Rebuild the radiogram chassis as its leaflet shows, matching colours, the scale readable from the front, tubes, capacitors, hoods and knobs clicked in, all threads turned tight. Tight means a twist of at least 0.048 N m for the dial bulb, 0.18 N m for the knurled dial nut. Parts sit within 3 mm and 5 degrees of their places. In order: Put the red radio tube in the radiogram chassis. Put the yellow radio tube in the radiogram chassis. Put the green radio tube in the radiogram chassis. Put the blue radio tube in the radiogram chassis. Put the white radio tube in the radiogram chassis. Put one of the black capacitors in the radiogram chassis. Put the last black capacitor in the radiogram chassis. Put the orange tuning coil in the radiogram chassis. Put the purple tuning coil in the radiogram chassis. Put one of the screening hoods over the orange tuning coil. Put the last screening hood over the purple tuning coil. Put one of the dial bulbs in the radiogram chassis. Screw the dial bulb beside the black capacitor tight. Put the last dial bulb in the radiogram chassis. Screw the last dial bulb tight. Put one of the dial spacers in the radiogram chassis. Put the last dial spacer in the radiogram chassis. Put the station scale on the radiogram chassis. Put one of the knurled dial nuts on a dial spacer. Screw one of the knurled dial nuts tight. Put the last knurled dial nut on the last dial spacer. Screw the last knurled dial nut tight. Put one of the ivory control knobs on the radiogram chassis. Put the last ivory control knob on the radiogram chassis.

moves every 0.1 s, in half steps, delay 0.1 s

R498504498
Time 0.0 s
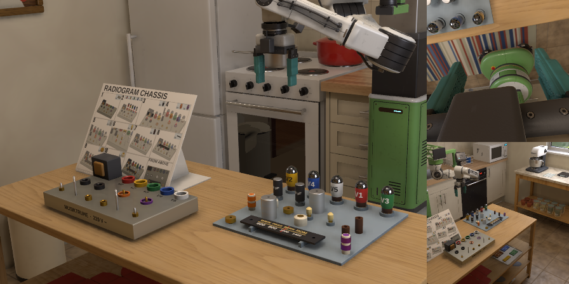C516 R541581653500600500426501567094e606559619

R498504498
Re508486499
Re510484501
Re510482503
Re512480503
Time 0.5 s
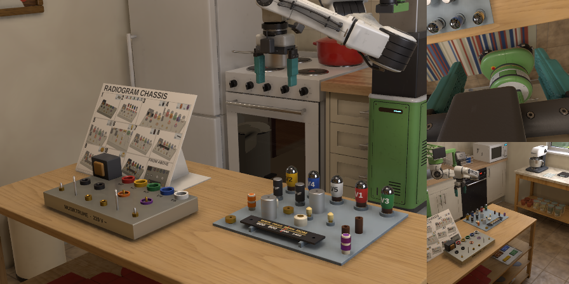C516 R541581653500600500426501567094e607558619

R498506498e512480503
Re512480503
Re512480505
Re514480507
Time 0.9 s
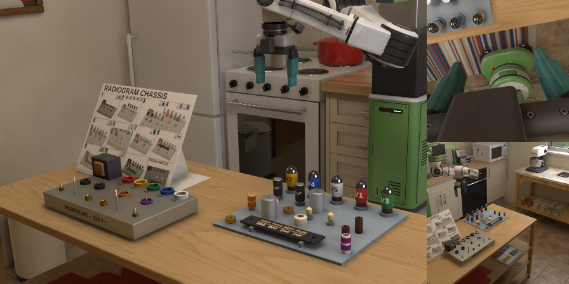C516 R541581653500600500426501567094e609556620

Re514476507
Re514476507
Re514478507
Re512482505
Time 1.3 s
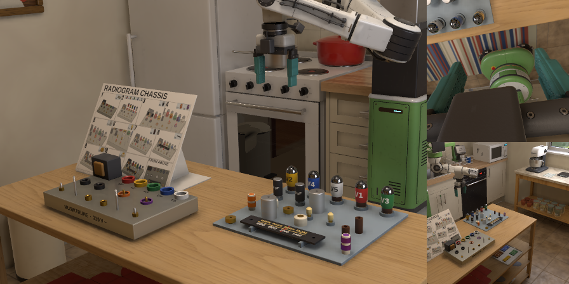C516 R541581653500600500426501567094e611553622

R496502496e508486503
hold
hold
R498502498
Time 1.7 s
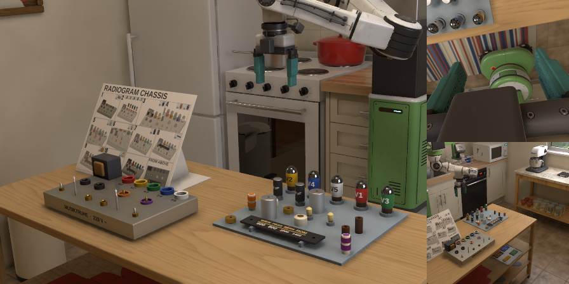C516 R541581653500600500426501567094e611552622

hold
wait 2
B501499500
B506496500
B512492500
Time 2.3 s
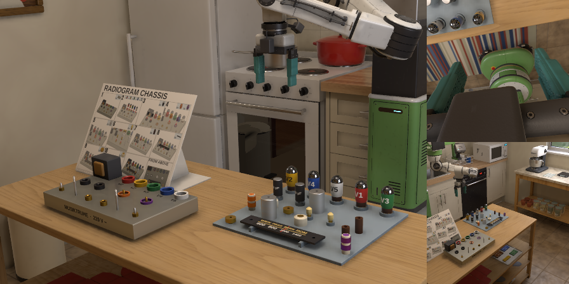C516 R539581652500600500426501567094e610552622

B518488500
B524485500
B529482500
B533479500
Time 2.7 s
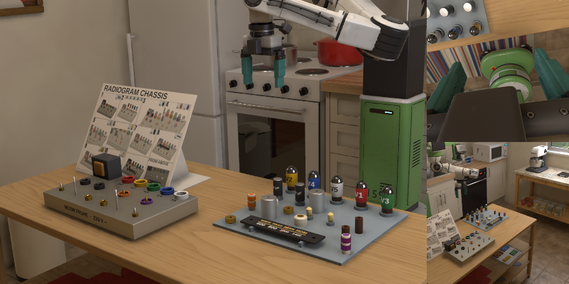C516 R526582648501600500426500567094e599552619

B539477500
B541475500
B539475500
B538475500
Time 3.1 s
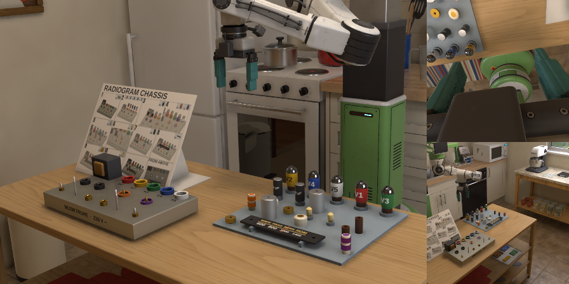C516 R509581644500600500426501567094e580551614

B538475500
B536476500
B533479500
B529481500
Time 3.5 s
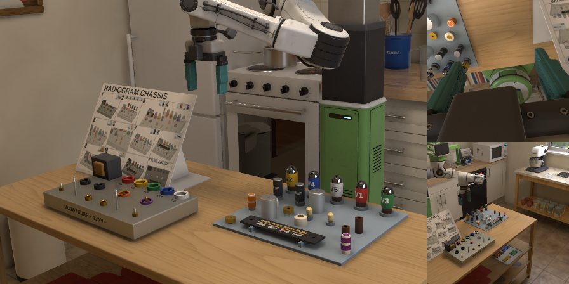C516 R491581639500600500426501567094e562551609

B524484500
B519488500
B513492500
B507496500
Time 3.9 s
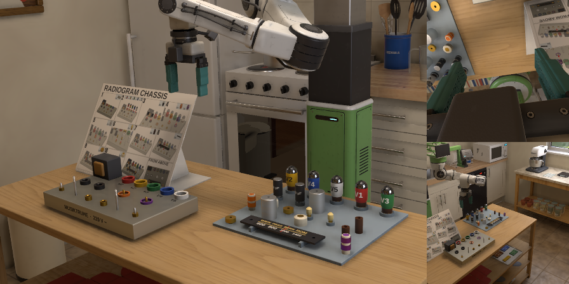C516 R481581636501600500426501567094e552551606

hold
hold
hold
hold
hold
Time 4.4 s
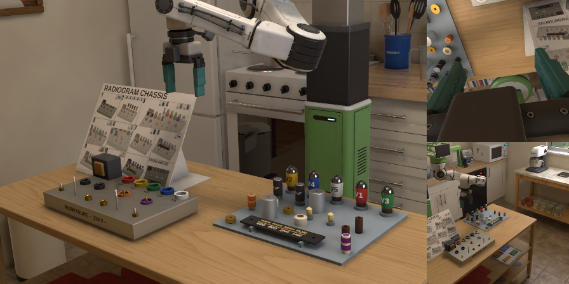C516 R481581636500600500426500567094e552551606

Re494512502
Re488528507
hold
hold
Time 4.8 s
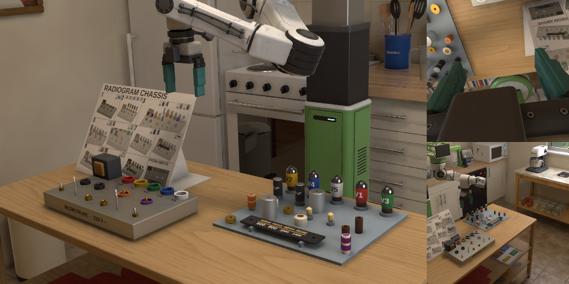C516 R481581636500600500426500567094e550555607

hold
R508524499e518496501
R520548495e546490505
R547564487500500502500e589478514
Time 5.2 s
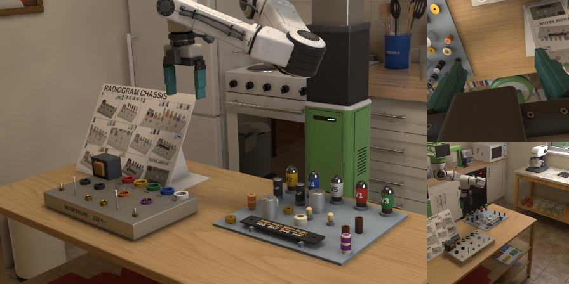C516 R483587635500600500426500567094e555555607

R573568477e622452522
R596564472e641442537
R608556469500500500460e642460557
R616548468500500500460e637488579
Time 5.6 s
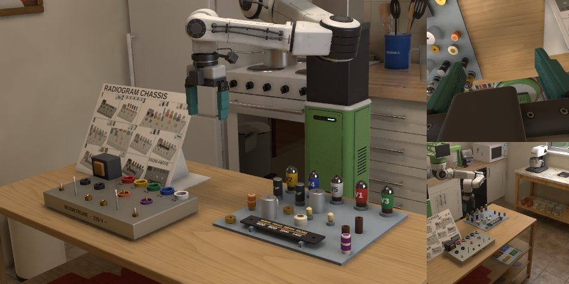C516 R501598630500600499426500567094e582547615

R616542468500500500460e628498592
R616538468500500500460e615492599
R618536468500500498464
R620534466
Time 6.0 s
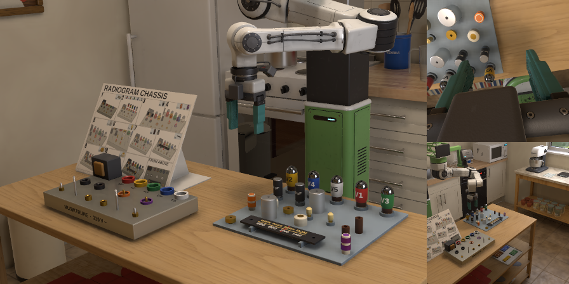C516 R528607622500600500426500567059e607546635

R620534466
R618534466
R618534466
R618534466e539480582
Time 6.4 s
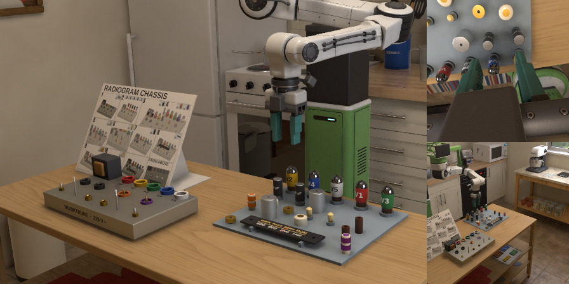C516 R549613616500600500426500567045e621544657

R618536466
R618540468
R614544468
R606550471
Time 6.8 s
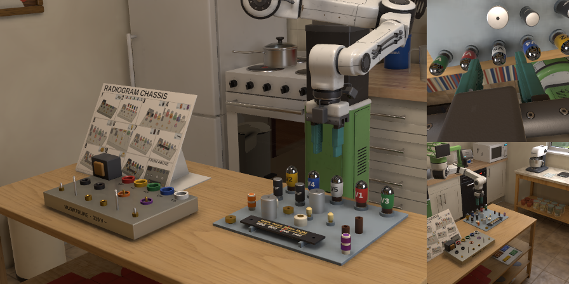C516 R576622609500600500426500567045e626543671

R592556474
R563554482
R535546490
R512530495
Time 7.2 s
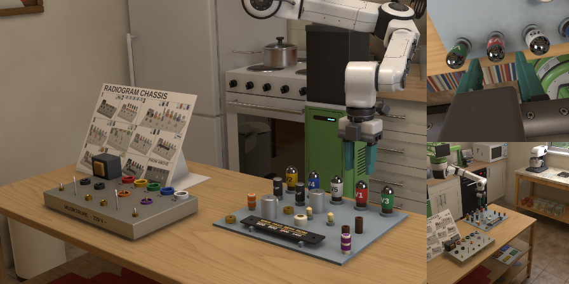C516 R588631605500600500426500567045e625548674

hold
hold
hold
hold
R500510504
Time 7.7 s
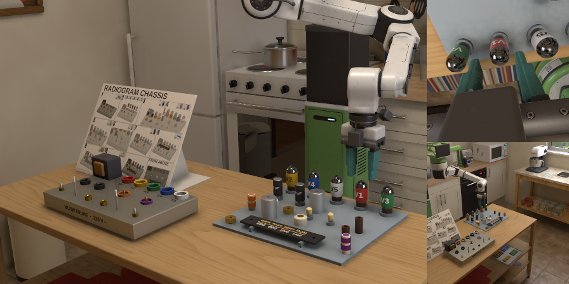C516 R588633605500600500426500567045e625549674

R498520506500502500500
R498532504e498506496
R498540502
R500542500
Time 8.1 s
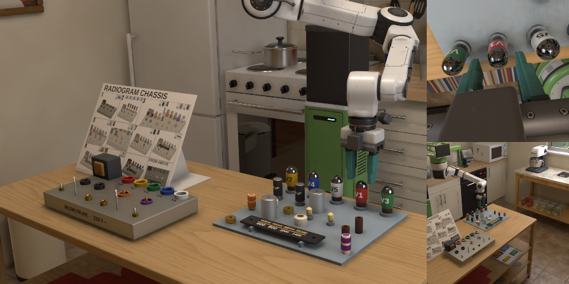C516 R588637606500600500426500568045e625551674

R500538500500500500478
R500524500
R500512500
hold
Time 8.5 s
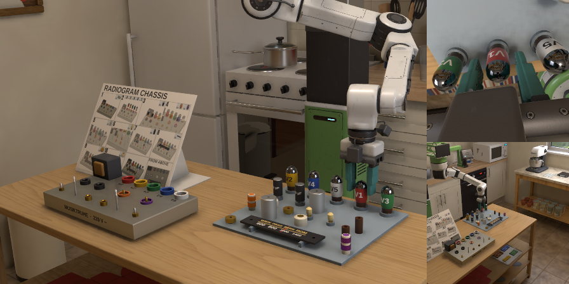C516 R588643606500600500427500568045e624554674

hold
hold
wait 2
R500502500500500500491
hold
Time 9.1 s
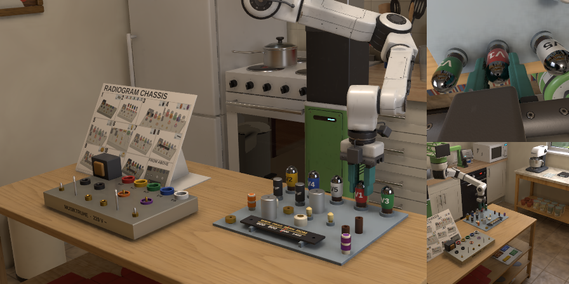C516 R588643606500600500426500568029e624554674

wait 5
R500478500
R500452500
R498426502
R490418505
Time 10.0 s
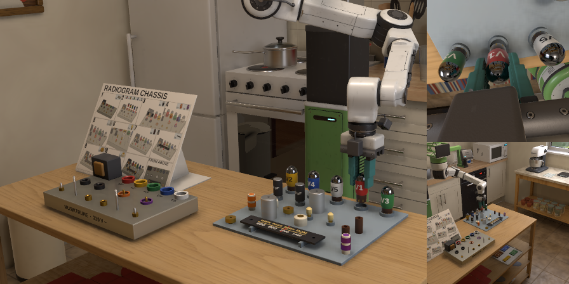C516 R588635606500600500426500568029e625550675

R463420510
R433430520e505456484
R404446530
R388460535
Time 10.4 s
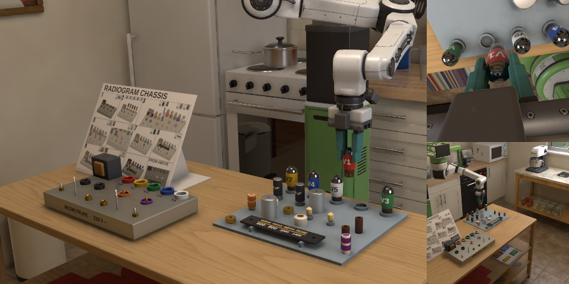C516 R576619610500600499426501568029e626542672

R380474538
R376482538
R376486538
R376490540e452520407
